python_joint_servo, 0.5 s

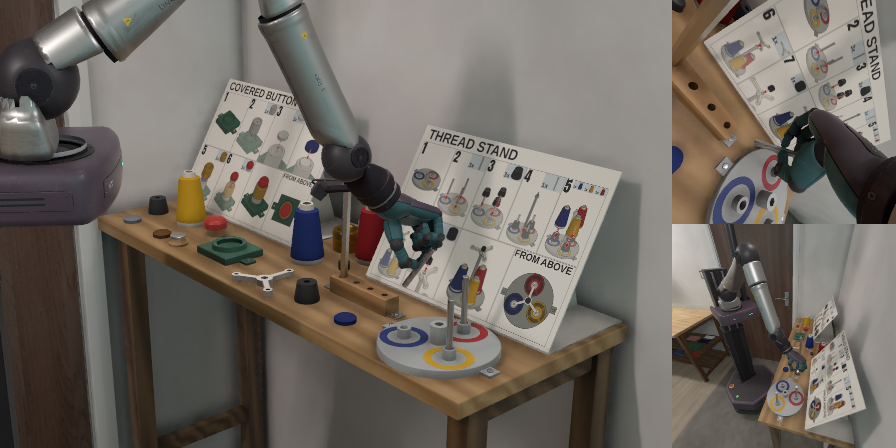R joints -7 58 -1 98 -25 -19 -19, 623 77 96, 26 -28 -92, 72 70 -1, 0, tips 17 35 107, 19 55 108, 6 44 65, -10 42 57, -22 41 52. Torso joints 813. Base. Camera 359 -1384 674, 8 94 -32, 100 -9 0
arm.servo_j([-0.114, 1.005, -0.013, 1.715, -0.430, -0.329, -0.334])
arm.gripper.move(0.000)
arm.move_thumb(0.017, 0.035, 0.107)
arm.move_index(0.019, 0.055, 0.108)
arm.move_middle(0.006, 0.044, 0.065)
arm.move_ring(-0.010, 0.042, 0.057)
arm.move_little(-0.022, 0.041, 0.052)
torso.move(0.813)
base.move(0.000, 0.000, 0.000)

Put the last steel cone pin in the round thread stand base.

arm.servo_j([-0.331, 1.005, -0.234, 1.818, -0.191, -0.488, -0.440])
arm.move_thumb(0.018, 0.040, 0.105)
arm.move_index(0.020, 0.050, 0.105)
arm.move_ring(-0.010, 0.043, 0.057)
arm.move_little(-0.021, 0.041, 0.052)
